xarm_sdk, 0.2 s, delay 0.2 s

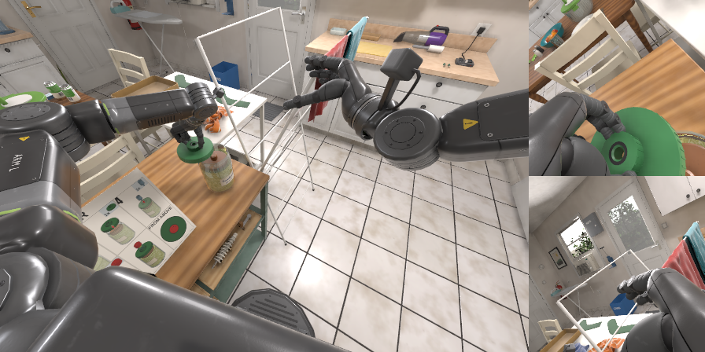R 452 67 530, 25 93 -27, 93 -15 33, 96, tips 15 -12 123, 21 106 124, 4 106 125, -13 107 122, -28 104 102. L 496 422 249, 0 0 -100, -15 -99 0, 41, tips 15 -20 124, 24 -75 125, 6 -76 125, -10 -42 56, -22 -42 51. Base. Camera 66 24 701, 61 19 -77, 29 -96 0
right.set_servo_cartesian([452.2, 67.5, 530.2, 129.8, -64.8, 128.1])
right.set_gripper_position(850)
right.move_thumb(14.9, -12.0, 123.1)
right.move_index(21.1, 105.6, 124.2)
right.move_middle(3.9, 106.3, 125.3)
right.move_ring(-12.6, 106.7, 121.6)
right.move_little(-28.2, 104.4, 102.2)
left.set_servo_cartesian([495.8, 422.4, 248.9, -180.0, -0.1, -8.7])
left.set_gripper_position(361)
left.move_thumb(14.8, -19.7, 124.1)
left.move_index(23.7, -74.7, 125.0)
left.move_middle(6.3, -76.4, 124.8)
left.move_ring(-10.4, -42.4, 55.9)
left.move_little(-22.0, -42.0, 50.8)
base.move(0.0, 0.0, 0.0)

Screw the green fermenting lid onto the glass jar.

right.set_servo_cartesian([452.3, 67.5, 530.4, 129.6, -64.8, 128.2])
left.set_servo_cartesian([524.3, 374.7, 239.2, -180.0, 0.1, -11.2])
left.set_gripper_position(231)
left.move_thumb(17.2, -49.4, 115.1)
left.move_index(21.8, -58.4, 121.2)
left.move_middle(6.0, -59.9, 119.9)
left.move_ring(-10.2, -42.3, 56.0)
left.move_little(-21.6, -41.9, 50.7)
base.move(0.0, 0.1, 0.0)
